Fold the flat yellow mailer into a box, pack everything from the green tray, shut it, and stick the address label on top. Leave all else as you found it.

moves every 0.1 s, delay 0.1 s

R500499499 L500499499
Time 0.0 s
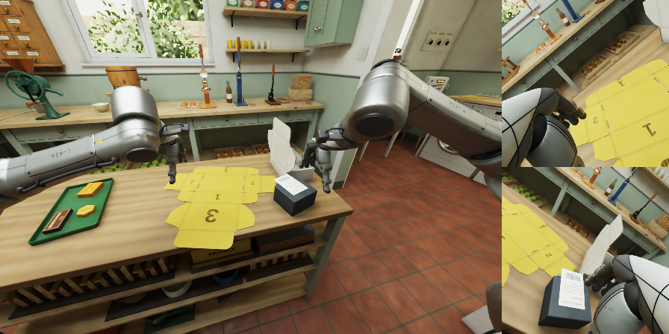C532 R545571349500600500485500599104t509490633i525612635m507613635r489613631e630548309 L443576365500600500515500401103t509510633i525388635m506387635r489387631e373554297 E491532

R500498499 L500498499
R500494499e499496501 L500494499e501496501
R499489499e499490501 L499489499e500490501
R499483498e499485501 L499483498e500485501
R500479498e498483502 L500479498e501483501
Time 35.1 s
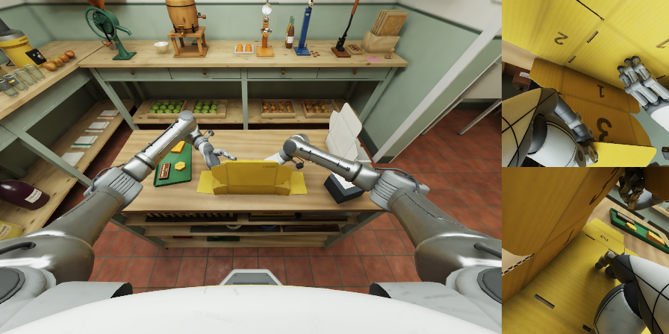C552 R523674363501599489400501498104t506460614i525643612m502647610r488643608e602607307 L483632357589472465500421562000t517459634i524444636m507446634r489447630e405607310 E500552

Rm498485510 L499487499528501500500t501468484
Rm499484510 L499481498536500500500t501468485
Rm499483511 L499479496538500500500t501468485i498513494
Rm500482511 L500479493539500500500t500468485m497511493
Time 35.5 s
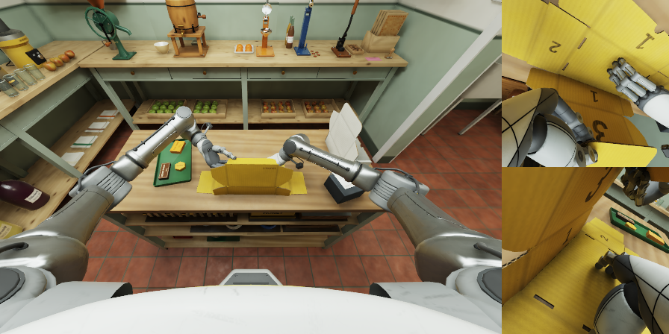C552 R523674363501599489400501499104t506460614i525643612m503647610r489643608e602607307 L483629356589484458500407536000t517458634i524445636m508446634r489446630e397604308 E500552

Rm500482511 L500478491539500499500t500468485i498512494m497512493
Rm501481511 L499479487538500499500t500469485i497510495m499511494
Rm501480512 L499480483538500499500t500468485i497509496m503508496
Rm501480512 L499481479538500499500t500469485
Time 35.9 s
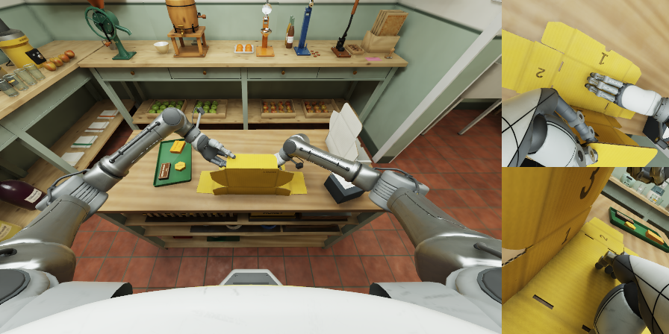C552 R523674363501599489400501499104t506460614i525643612m504646610r489643608e602607307 L484621352589509455500402481000t517458634i526445635m503445634r488446631e385604298 E500552

Rm501479512 L499483477536500499500t499473488m500509495
Rm501478512 L500488483525500499500t499489496i499505498m499505498r500503499
Rm502477512 L500493493511500499500t500501500i500501500m499501500r500501500
Lt500501500i500499500m499500500r500500499
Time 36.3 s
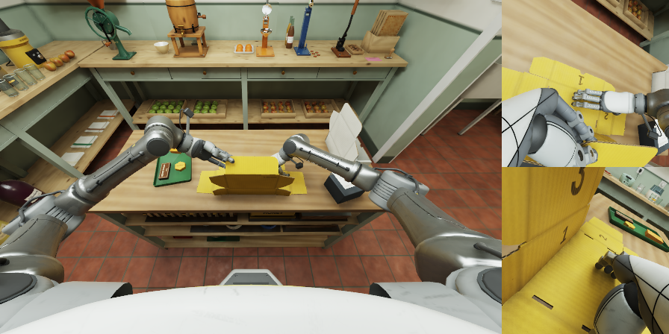C552 R523674364501599489400501500104t506460614i525643612m504646610r489643608e602607308 L483616345589529464500422437000t517458634i525444635m506444635r488444631e376606286 E500552

Rm502476513 Lr500500499
Lt500499499i500498499m500499499r500500499
Rm502475513 Lt500501499i500497500m500498499r500499500
Lt499505499i500493500m500492499r500495500
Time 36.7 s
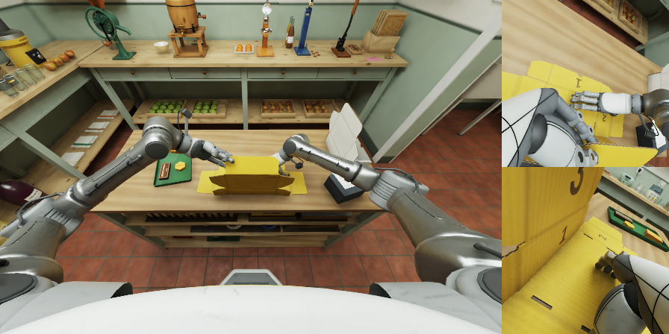C552 R523674364501599489400501500104t506460614i525643612m506646610r489643608e602607307 L483616344589529465499424436002t517461634i525443635m505443635r488442631e376606285 E500552

Rm502474513 Lt499507500i500492501m501491500r501494500
Lt499505500r500491500
Rm502473513 L500500500r500494500
L488495498504500500500r500497500
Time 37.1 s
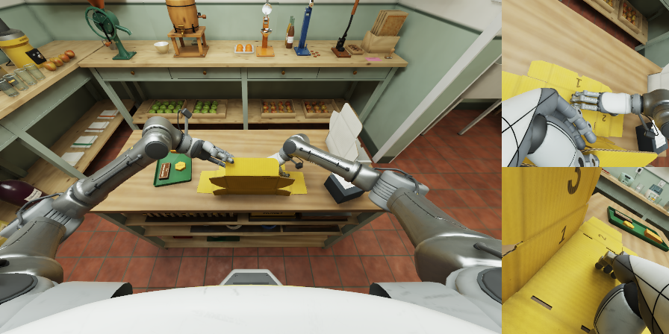C552 R523674364501599489400501501104t506460614i525643612m506646610r489643608e602607307 L483615344589529465499423436016t516467634i525435636m506434635r489436631e376606285 E500552

L474489496509500500500i500499500
L465485494511500500500
L464484494511500500500t500499501
L476489496508500500500e485493480
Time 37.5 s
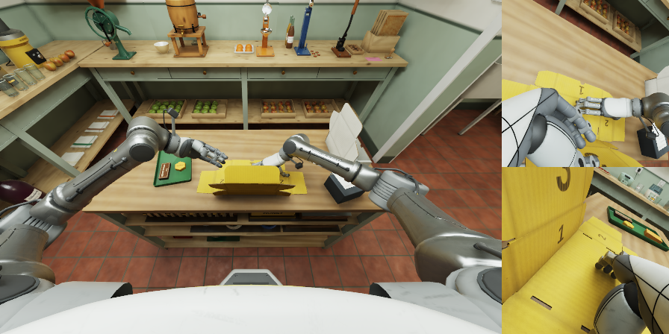C552 R523674364501599489400501501104t506460614i525643612m506645610r489643608e602607307 L474612343589532468499431428017t516467634i525434636m506433635r489433631e369603278 E500552

L491496499
Lt500499500
hold
hold
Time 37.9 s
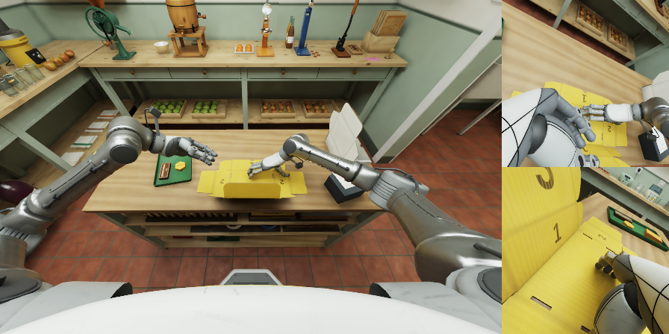C552 R523674364501599489400501501104t506460614i525643612m506645610r489643608e603607308 L468609343589534471499436423017t516466635i525433636m506433635r489433631e365601273 E500552

Rt500502502
Rm502473513 Lt500499500i500497500
Lt503486498i501482502m501489504r500496501
Lt507463491i503448495m501462506r499482504
Lt512443476i503429480m499432496r497451500
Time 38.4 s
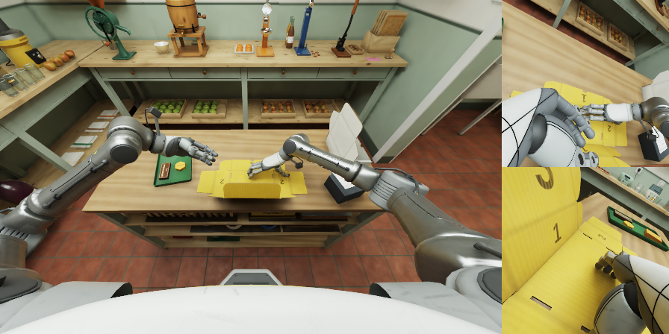C552 R523674364501599489400501501104t506460614i525643612m506645610r489643608e603607307 L468609342589534470499436423018t517458634i526422637m507427638r489431632e365601273 E500552

Lt512445469i502436470m498423478r494427482
Lt508463474m498440469r493434472
Li500485487
Lt501496496i500496496m499489490
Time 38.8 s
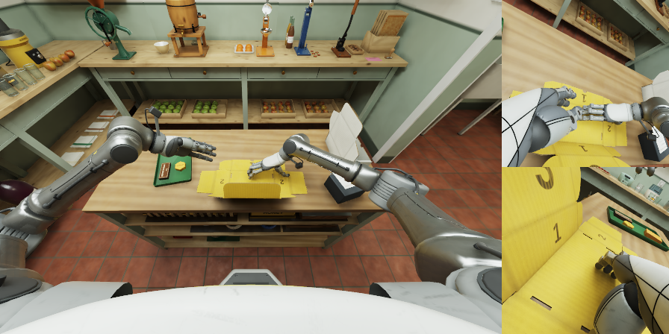C552 R523674364501599489400501501104t506460614i525643612m506645610r489643608e603607307 L468609342589534470499436423037t530399604i529349609m505340616r482352614e365601273 E500552

Lt500502501i501506506m499515512r500503503
Lt499508502i502516514m500570526r502542522
Rm502472513 Lt498513501i503522517m501613493r506596508
Lt498515499i502524516m501598445r508605459
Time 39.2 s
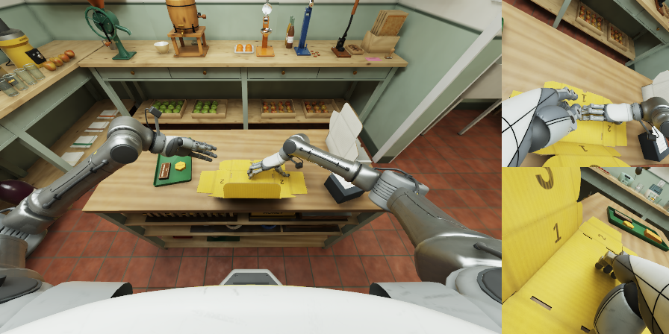C552 R523674364501599489400501501104t506460614i525643612m506645610r489643608e603607307 L468609342589534470499436423014t529400603i530358617m505381636r482372626e365601273 E500552

Lt498513502i501516509m501551438r506568436
Lt499506499i500510505r503519452
Lt500503500i499506502m500500491r500500484
Lr500499494
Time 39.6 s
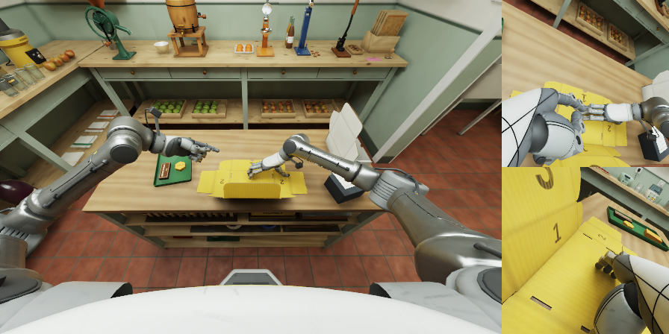C552 R523674364501599489400501501104t506460614i525643612m506645610r489643608e603607307 L468609342589534470499436423000t527414603i532378629m505458576r489461570e365601273 E500552

L499504499504503502500r500499495
L493513498514509506500m500500497r500499496
L488521496522515510500
L487524495526519512500
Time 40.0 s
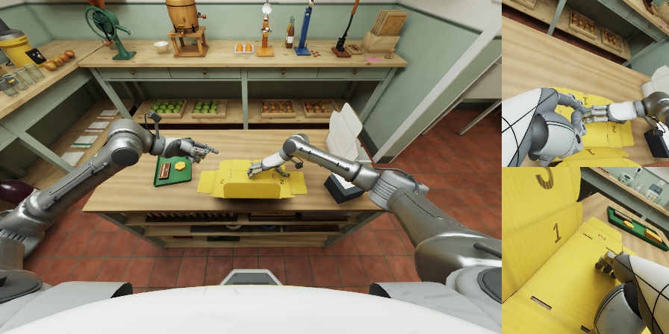C552 R523674364501599489400501501104t506460614i525643612m507645610r489643608e602607307 L465613342584543468496446416000t527414602i531382631m505457574r489460564e364601271 E500552

L487525494526520513500m501500497
L487525494526521514500
L488525493526521514500
L488525493526522514500
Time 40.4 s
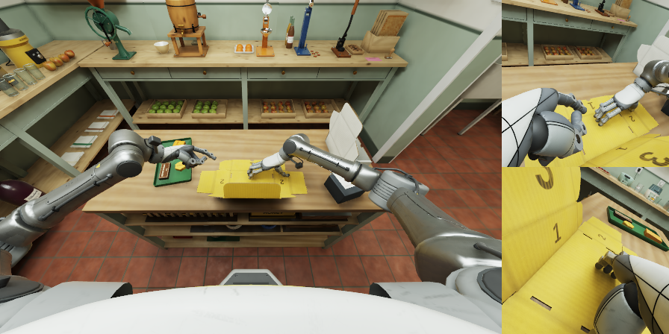C552 R523674364501599489400501501104t506460614i525643612m507645610r489643608e603607307 L459625339563570468475479405000t527414602i531382631m506456572r489460563e362600266 E500552

L487526492525523514500m500500497
L487526492524524514500
L488526492524524514500
L488526492524524514500
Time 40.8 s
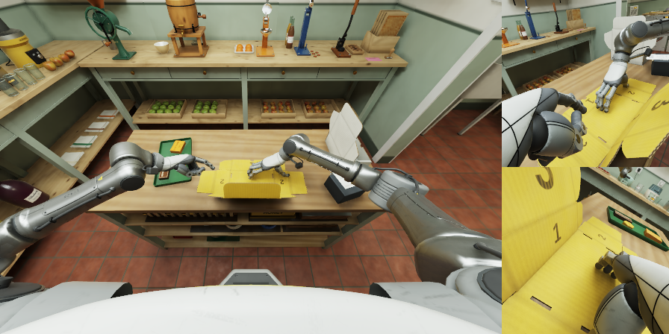C552 R523674364501599489400501501104t506460614i525643612m507645610r489643608e603607307 L452637337537591480446504416000t527414602i531382631m506456571r489460563e359598262 E500552

Rt500503503 L487527492523524514500
L487528491522525514500
L487527491522525514500
L486528491521525514500
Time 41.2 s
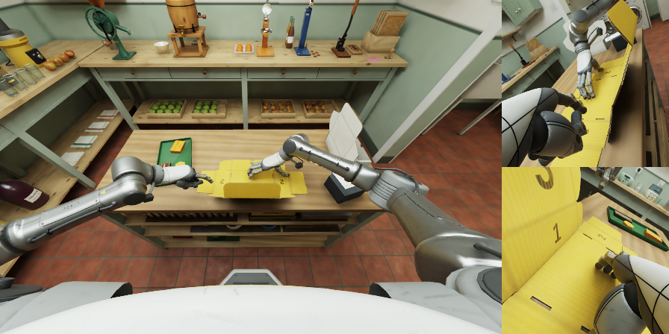C552 R523674364501599489400501501104t506460614i525643612m507645610r489643608e603607308 L445649334515599504418514445000t527414602i531382631m506456571r489460563e357595257 E500552

L486529491521525514500
L486529491521526514500
L492525493517522511500
L507519499509512506500
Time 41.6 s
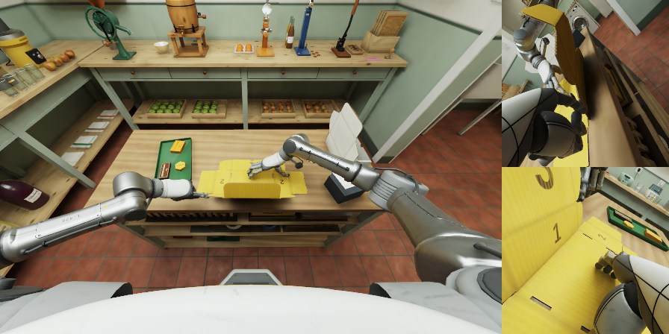C552 R523674364501599489400501501104t506460614i525643612m507645610r489643608e603607308 L438661331502595531402508482000t527414602i531382631m506456571r489460563e354591254 E500552

L522514504
L528511506500500501500
L522508508
L507502514
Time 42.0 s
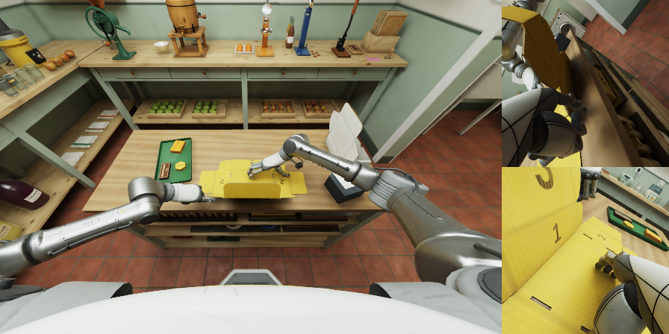C552 R523674364501599489400501501104t506460614i525643612m507645610r489643608e603607308 L446667333501593536401505489000t527414602i531382631m506456571r489460563e359600256 E500552

L497496520500500500500
L496492525500502500500
Rm501472513 L502491525500502501500i500501501
L507491524500502501500
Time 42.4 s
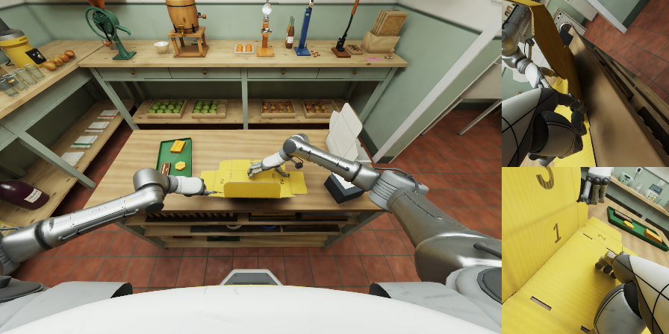C552 R523674364501599489400501501104t506460614i525643612m507645610r489643608e603607308 L446665342501593536401505490000t527414602i531382631m506456571r489460563e361599263 E500552

L513492522500502501500
L517493520500502501500i499499500
L521494516i499498499
L523495511
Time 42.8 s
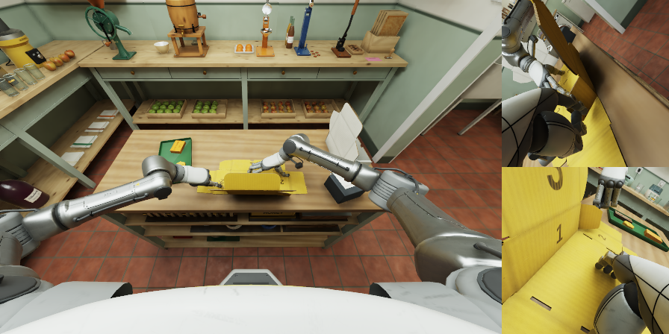C552 R523674364501599489400501501104t506460614i525643612m506645610r489643608e603607307 L451662351501594535400503493000t527414602i531383632m506456571r489460563e364599273 E500552

L526496505i499497499
L527499499
Rm502472513 L526502494501500500500
L523505489e515521497
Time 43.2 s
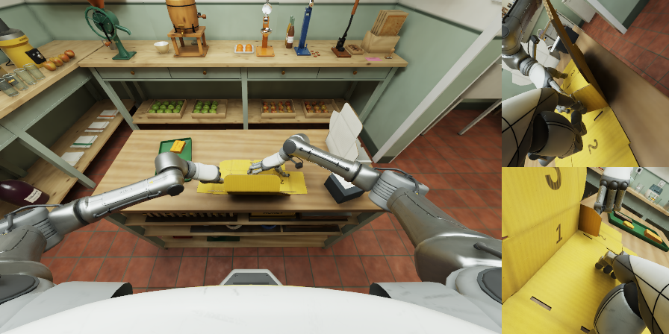C552 R523674364501599489400501501104t506460614i525643612m506645610r489643608e603607307 L462662352500593536400503493000t527414602i531382631m506456571r489460563e370604278 E500552

L520508485i500498499
L516510481
L509507486
L498499502i501499499
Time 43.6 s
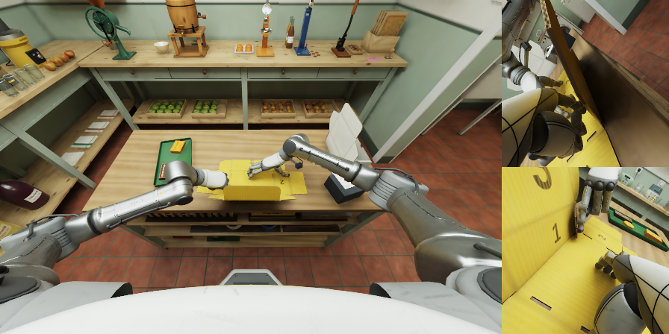C552 R523674364501599489400501501104t506460614i525643612m506645610r489643608e602607307 L469665347501593536400503493000t527414602i530381631m506456571r489460563e375613276 E500552

L488492517i502499500
L480490520
Rt500504503 L475492514i501501501
L470496506
